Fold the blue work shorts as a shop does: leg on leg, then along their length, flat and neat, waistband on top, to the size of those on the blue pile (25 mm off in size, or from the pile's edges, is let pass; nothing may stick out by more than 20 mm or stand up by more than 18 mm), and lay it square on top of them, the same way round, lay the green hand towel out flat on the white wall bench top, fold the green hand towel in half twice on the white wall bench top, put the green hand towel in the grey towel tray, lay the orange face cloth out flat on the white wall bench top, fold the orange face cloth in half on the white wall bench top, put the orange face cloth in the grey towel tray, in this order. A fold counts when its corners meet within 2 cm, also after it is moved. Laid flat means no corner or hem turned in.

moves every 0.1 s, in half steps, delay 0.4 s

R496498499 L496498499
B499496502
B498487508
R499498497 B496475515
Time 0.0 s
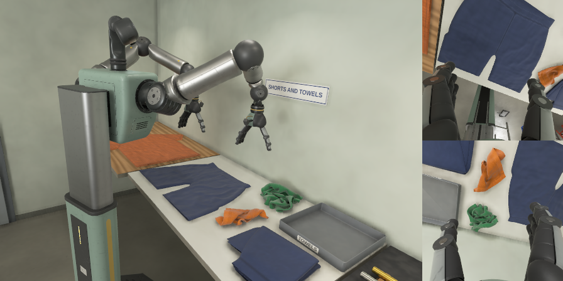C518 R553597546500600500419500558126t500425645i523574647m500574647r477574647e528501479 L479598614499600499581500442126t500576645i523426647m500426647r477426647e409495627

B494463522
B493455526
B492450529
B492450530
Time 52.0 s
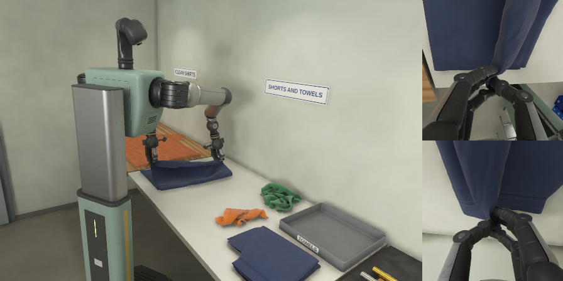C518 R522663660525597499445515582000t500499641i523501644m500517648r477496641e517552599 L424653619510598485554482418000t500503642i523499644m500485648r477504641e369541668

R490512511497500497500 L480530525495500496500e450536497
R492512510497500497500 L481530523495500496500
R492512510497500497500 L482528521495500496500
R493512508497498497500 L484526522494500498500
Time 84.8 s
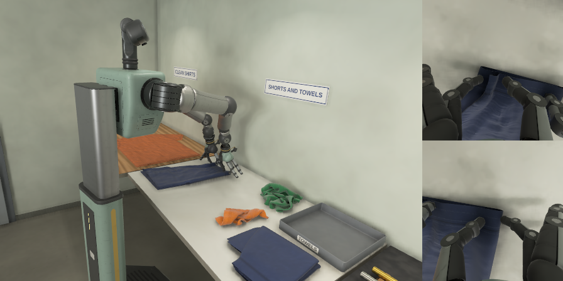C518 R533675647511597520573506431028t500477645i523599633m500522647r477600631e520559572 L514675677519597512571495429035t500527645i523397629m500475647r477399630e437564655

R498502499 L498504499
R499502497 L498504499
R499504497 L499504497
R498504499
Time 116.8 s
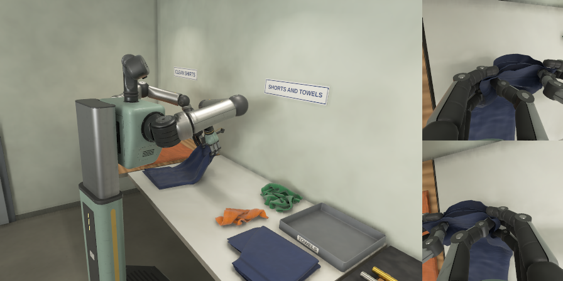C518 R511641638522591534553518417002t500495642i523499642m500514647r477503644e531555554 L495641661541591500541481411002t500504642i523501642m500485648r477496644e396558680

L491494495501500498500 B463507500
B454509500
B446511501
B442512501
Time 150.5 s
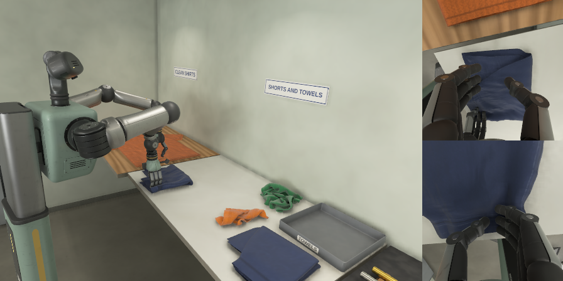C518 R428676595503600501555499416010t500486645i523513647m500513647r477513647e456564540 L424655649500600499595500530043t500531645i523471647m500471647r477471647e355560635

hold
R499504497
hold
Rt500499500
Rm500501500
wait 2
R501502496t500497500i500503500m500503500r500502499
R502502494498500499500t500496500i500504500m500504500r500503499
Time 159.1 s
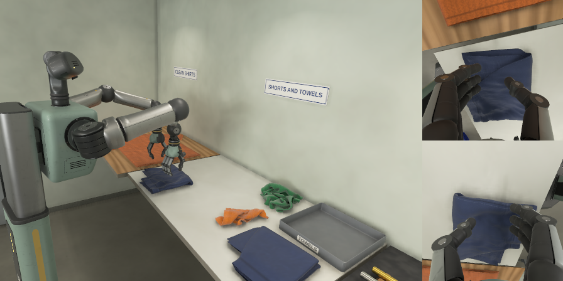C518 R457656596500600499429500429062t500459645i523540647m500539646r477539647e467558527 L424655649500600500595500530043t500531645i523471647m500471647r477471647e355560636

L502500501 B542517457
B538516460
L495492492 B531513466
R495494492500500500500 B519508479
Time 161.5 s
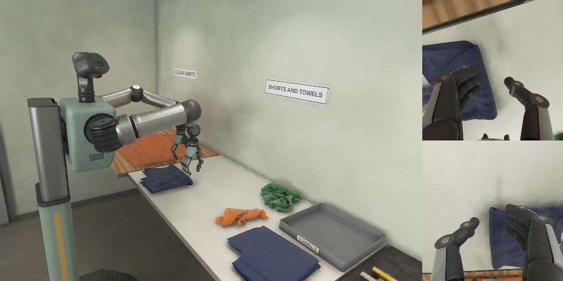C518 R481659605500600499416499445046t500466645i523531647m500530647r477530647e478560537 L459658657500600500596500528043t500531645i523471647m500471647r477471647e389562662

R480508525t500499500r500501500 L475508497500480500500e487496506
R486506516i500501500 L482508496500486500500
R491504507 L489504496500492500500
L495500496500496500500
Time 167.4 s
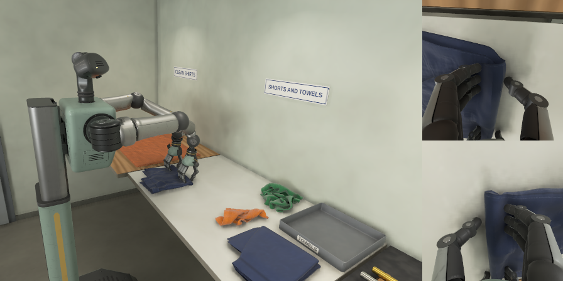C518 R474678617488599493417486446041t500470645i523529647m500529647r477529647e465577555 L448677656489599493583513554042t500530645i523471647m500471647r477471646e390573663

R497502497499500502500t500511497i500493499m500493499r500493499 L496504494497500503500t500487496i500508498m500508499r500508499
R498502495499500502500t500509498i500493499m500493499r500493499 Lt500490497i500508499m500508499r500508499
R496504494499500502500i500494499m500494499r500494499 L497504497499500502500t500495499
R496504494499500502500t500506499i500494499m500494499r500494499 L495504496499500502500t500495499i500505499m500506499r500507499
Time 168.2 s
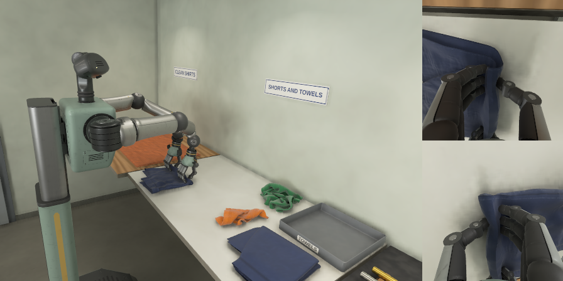C518 R472678616484598490418481446015t500486641i523519645m500520645r477519645e464578556 L447678655485598490582518554015t500513641i523483645m500481645r477480645e391573662

R496504492499500502500i500495499m500493499 L493506495499500504500t500492498i500504499m500506499r500506499
R496504492497500503500t500508498i500495499r500495499 Li500504499m500506499
R494504494i500495499m500494499r500495499 L493506495i500504499m500507499r500506499
R494504494t500507498i500495499r500495499 L491504495499500502500t500493497
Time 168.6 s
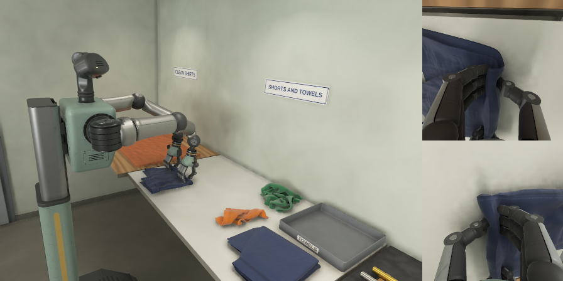C518 R472678616483598489418480446014t500487641i523517645m500518645r477517645e463579557 L446678654484598489582520554013t500513641i523485645m500482645r477482645e392573661

R495504492m500494498r500495499 Li500504499m500508498r500506499
Rr500495499 L493506495t500492497
Ri500496499r500495499
Rt500507497 Lr500505499
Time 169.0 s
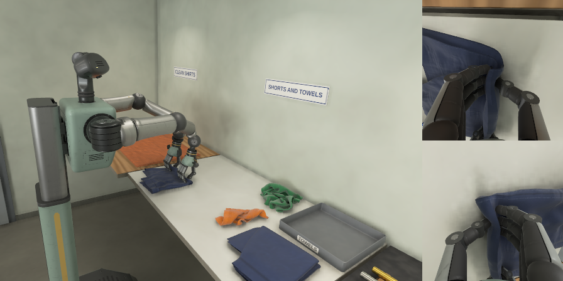C518 R471678616481597488419478446008t500489641i523514644m500515645r477514645e462579558 L446678654482598488582522553011t500511641i523487644m500483646r477484645e392574661

Rt500507498m500494499 Lt500493498
Li500504499
Rr500495499 Lm500508498
Rt500508497i500496499 L494506498
Rm500494498 Lt500492497r500506498
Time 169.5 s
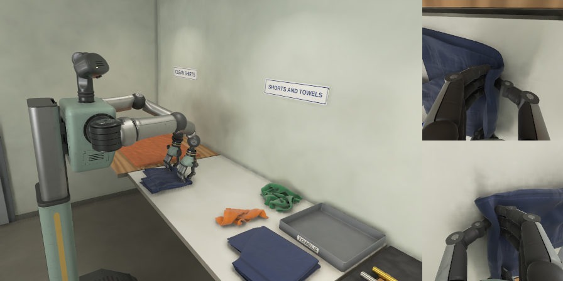C518 R471678615481598488419478446006t500490642i523512645m500514646r477513645e463579558 L445678654482598488582522553009t500510641i523489645m500484646r477486645e392574661

hold
Ri500496499m500493498
Li500504499
Rr500494499
hold
Rt500509497i500496499
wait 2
R496502492i500495499m500493498r500494498 L494502498
R496500492 L493498495
R495494492t500509496m500492498 L491494495502500501500
R493486491501502498500t500510496r500494498 L491486495503500499500m500508498
R491476488i500495498 L489476494i500504499r500505499
R491468488501500496500r500494498 L488468491503500497500t500493497
R490464488504500495500m500492497e515468482 L487464489503500497500t500492497e482470508
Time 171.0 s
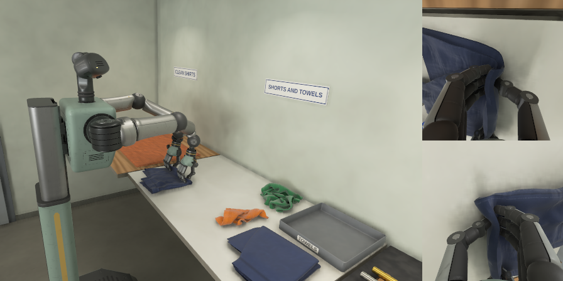C518 R471678615481598488419478446006t500490642i523511645m500514646r477512646e463578557 L445677653482598488582522553008t500509641i523489645m500484646r477487645e392573661

R486462486e515460482 L485462488503500497500i500504499r500505498e486462503
R485462484504500495500 L485460488504500495500m500508497e481464506
R485466484504500495500 L481464487504498495500
R482464485504500495500 L481464487504498495500
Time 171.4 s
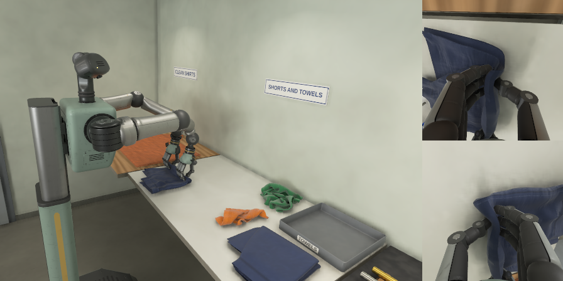C518 R469673614483598489418480446006t500490642i523511645m500514646r477511645e466574554 L443673653483598489582520554006t500509641i523490645m500485646r477488645e389570663

R480466484502500494500 L481466487504500495500t500491497
R482466485503500492500e505468485 L480466484502500494500
R480466484505500493500e501458485 L480466484502500494500
R481466482504500495500 L480466484505500493500i500505498m500509497r500506498e475472504
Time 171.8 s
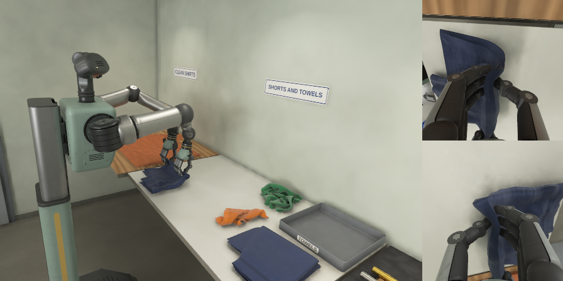C518 R466665612487599492417484446006t500490642i523510645m500514646r477511645e471566548 L440665650486599492582516554006t500509642i523490645m500485646r477488645e383563665

R481468482504500495500 L480466484505500493500t500491496e480460497
R482466485504500495500 L482464485504500495500
R484466486504500495500 L482464485504500495500
R483466488504500495500 L483466488504500495500
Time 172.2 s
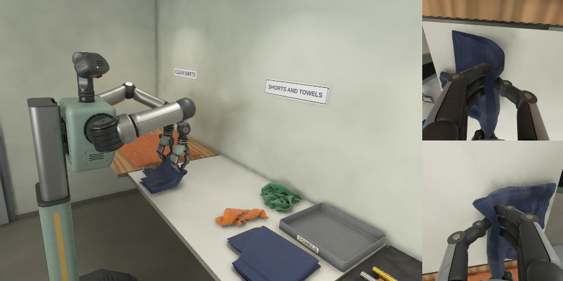C518 R462658609492600494417490446006t500490642i523510645m500514646r477511645e473558544 L436658648491599494583511555006t500509642i523490645m500485646r477488645e376559668

R483466488505500493500 L483466488505500493500
R487466489505500493500e493466491 L485466488504500495500
R489470490502500494500e488460493 L487470489501500496500
R491476490501500496500e489470496 L491476490501500496500
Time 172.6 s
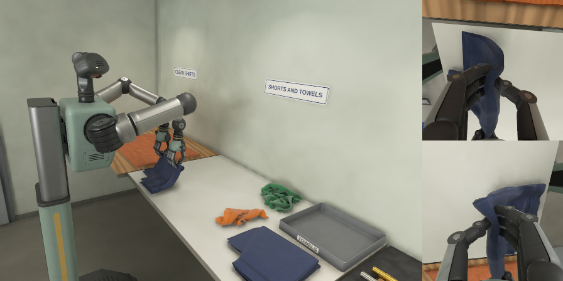C518 R458651607496600497416495445006t500490643i523510645m500513646r477511645e474553540 L432650645495600498583505555006t500509642i523490645m500485646r477488646e370552668

R492482493e495484496 L494482494503500497500
R496488494503500499500 L498486495
R498492495 L498490495501500498500
hold
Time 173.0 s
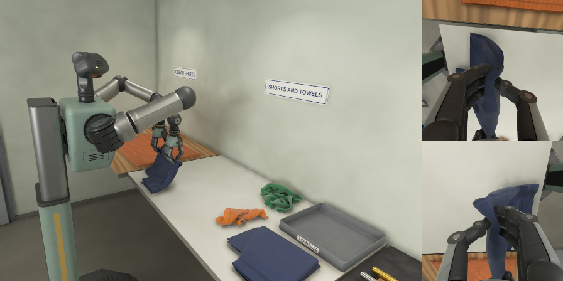C518 R455644605501600500416501445006t500490643i523510645m500513646r477511645e473546538 L429644643500600501583500555006t500509642i523490645m500485646r477488646e365548669

hold
R499498497
hold
hold
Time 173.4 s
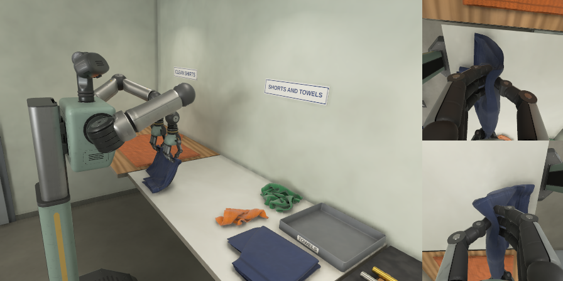C518 R454641604502600501416502445006t500490643i523510645m500513646r477511645e472543536 L428641642502600502584498555006t500509642i523490645m500485646r477488646e363547669

hold
R499490496 L499492497
R499478497e499482502 L499480497e503482499
R499466497e499468504 L499464497e504466499
R499456496e499458504 L499454497e503458499
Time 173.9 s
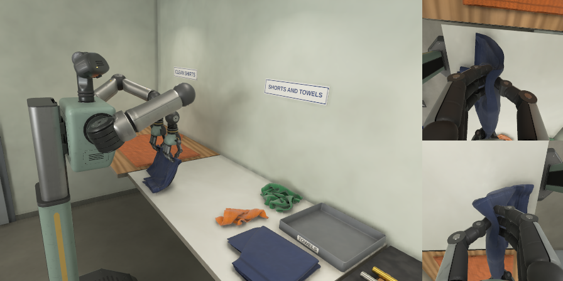C518 R454641604502600501416502445006t500490643i523510645m500513646r477511645e472543536 L428641643502600502584498555006t500509642i523490645m500485646r477488645e363547669

R499450496e497456501 L499446497e501456498
R499448496e498458499 L499448497e501456498
R499456496e499464502 L499458497e503462499
R499460497e499464504 L499462497e504464499
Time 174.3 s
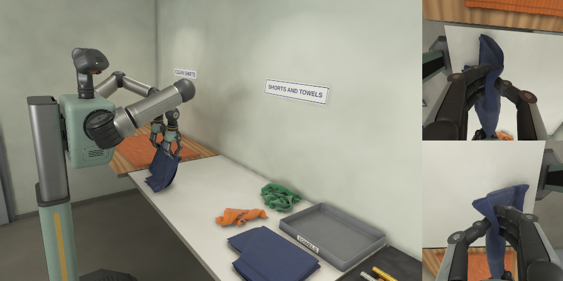C518 R454636604502600501416502445006t500490643i523510645m500513646r477511645e472539536 L428635643502600502584498555006t500509642i523490645m500485646r477488645e363543669

R501460498e499462504 L499458497e504462499
R499458496e499462502 L499458497e504462499
R499460496e501464503 L498460495e504464499
R499458496e501462503 L498458495e504462499
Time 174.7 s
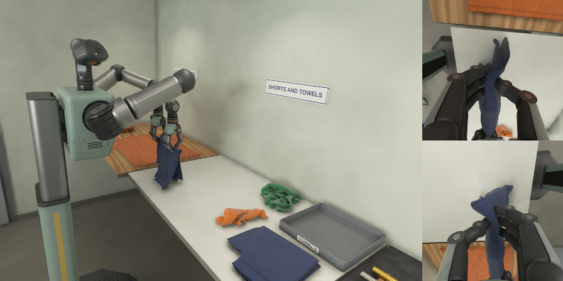C518 R454626604502600501416502445006t500490643i523510645m500513646r477511645e472529536 L428625643502600502584497555006t500509642i523490645m500485646r477488645e362533669

R499456496e499460502 L499456497e503460499
R499460497e499464504 L499458497e503462499
R499462497e501466504 L499460497e504464499
R499460496e501464503 L499460497e504462499
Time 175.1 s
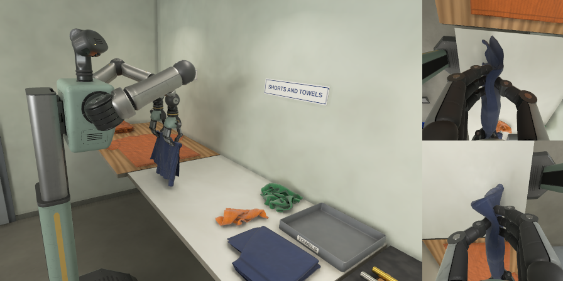C518 R454616604502600501416502445006t500490643i523510645m500513646r477511645e472518536 L428615642502600502584498555006t500509642i523490645m500485646r477488645e362523669

R499462496e501464503 L499462497e504462499
R499470496e501470504 L499470496e506468500
Re501486504 L499484496e506484500
hold
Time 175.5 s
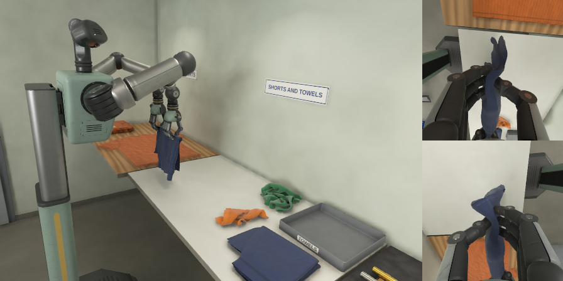C518 R454608604502600501416502445006t500490643i523510645m500513646r477511645e472512536 L428608643502600502584498555006t500509642i523490645m500485646r477488645e362516669

hold
hold
L499496497
hold
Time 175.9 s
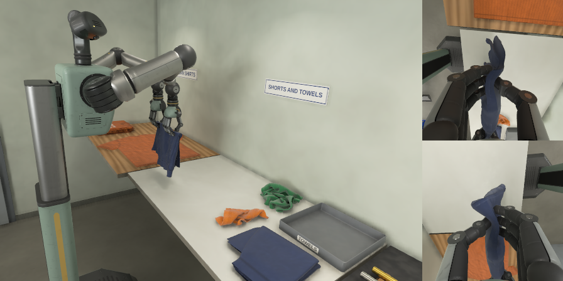C518 R454604604502600501416502445006t500490643i523510645m500513646r477511645e472505536 L428603642502600502584498555006t500509642i523490645m500485646r477488645e363510669

hold
R499496496
hold
hold
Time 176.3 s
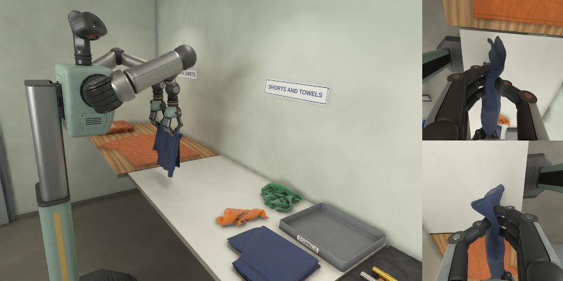C518 R454604604502600501416502445006t500490643i523510645m500513646r477511645e472505536 L428603643502600502584498555006t500509642i523490645m500485646r477488645e363510669

B500499500
B500496500
B500491500
B500485500
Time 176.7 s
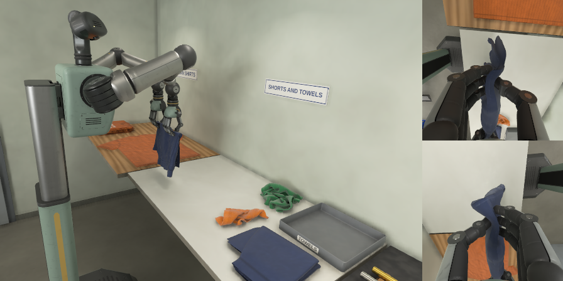C518 R454604604502600501416502445006t500490643i523510645m500513646r477511645e472505536 L428603643502600502584498555006t500509642i523490645m500485646r477488645e363510669

B500478500
B500473500
B500468500
B500463499
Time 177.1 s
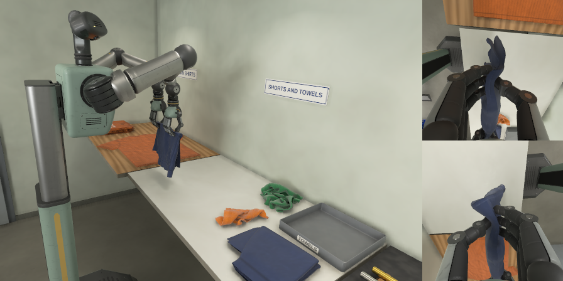C518 R455604602502600501416502445006t500490643i523510645m500513646r477511645e473505535 L429604641502600502584498555006t500509642i523490645m500485646r477488645e364510668

B499457500
B499453500
B500449500
B500444499
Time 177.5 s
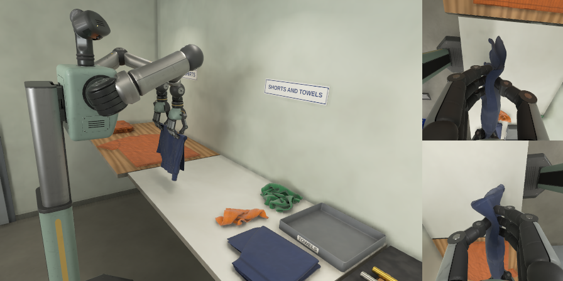C518 R462604591502600501416502445006t500490643i523510645m500513646r477511645e479505525 L437603630502600502584498555006t500509642i523490645m500485646r477488645e370509658

B500441500
B500439500
B500434500
B499433499
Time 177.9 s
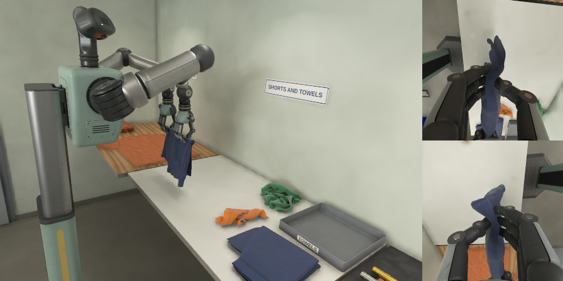C518 R473604573502600501416502445006t500490643i523510645m500513646r477511645e490505508 L448603612502600502584497555006t500509642i523490645m500485646r477488645e381510641

B499431499
B500430500
B500427500
B500427499
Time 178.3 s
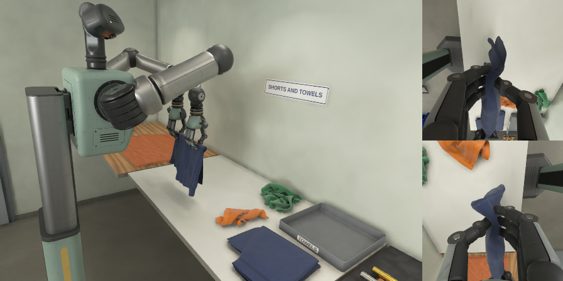C518 R491604547502600501416502445006t500490643i523510645m500513646r477511645e509505478 L466603585502600502584498555006t500509642i523490645m500485646r477488645e400510612

B500426499
B500429500
B499429500
B499430500
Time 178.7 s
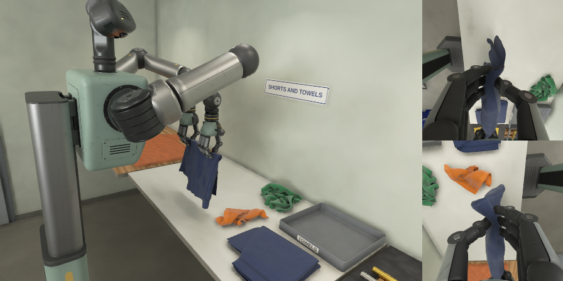C518 R506604523502600501416502445006t500490643i523510645m500513646r477511645e522505459 L480603562502600502584497555006t500509642i523490645m500485646r477488645e413510592

B500433500
B500433499
B500435499
B500439500
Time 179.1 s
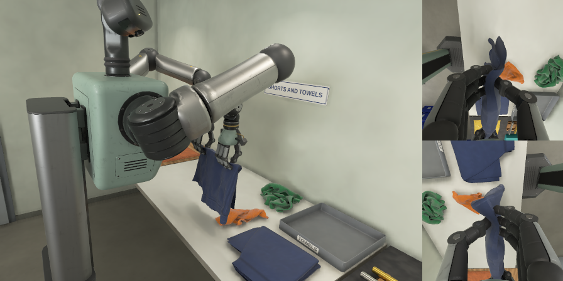C518 R525604493502600501416502445006t500490643i523510645m500513646r477511645e543505425 L500603531502600502584498555006t500509642i523490645m500485646r477488645e434510558

B500442500
B499445500
B499451500
B500456500
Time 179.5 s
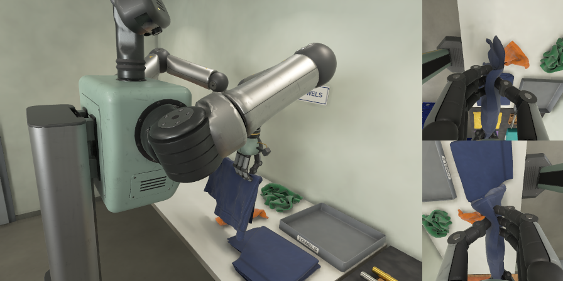C518 R541604469502600501416502446006t500490643i523510645m500513646r477511645e558505401 L516603507502600502584498554006t500509642i523490645m500485646r477488645e450510535

B500459499
B500465499
B500470500
B500475500
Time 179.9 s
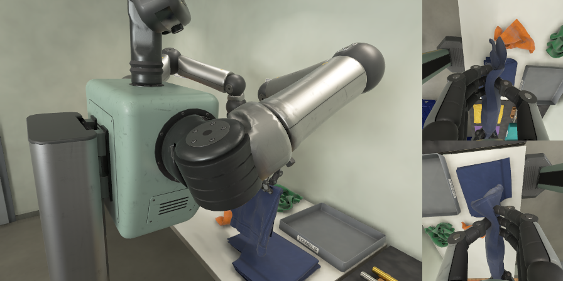C518 R553604449502600501416502446006t500490643i523510645m500513646r477511645e570505382 L527603488502600502584497554006t500509642i523490645m500485646r477488645e462510516

B500481500
B500487500
B500492500
hold
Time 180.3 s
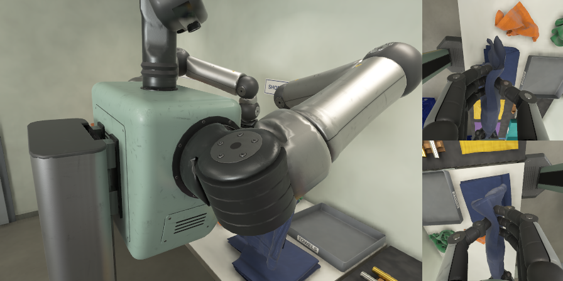C518 R560604439502600501416502446006t500490643i523510645m500513646r477511645e576505372 L535603478502600502584498554006t500509642i523490645m500485646r477488645e468510506

hold
hold
hold
hold
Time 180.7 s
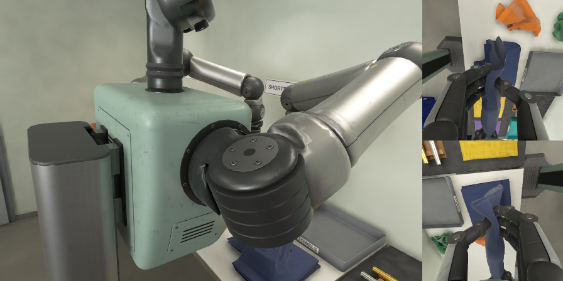C518 R562604434502600501416502446006t500490643i523510645m500513646r477511645e580505367 L537603473502600502584498554006t500509642i523490645m500485646r477488645e472510501

hold
hold
hold
hold
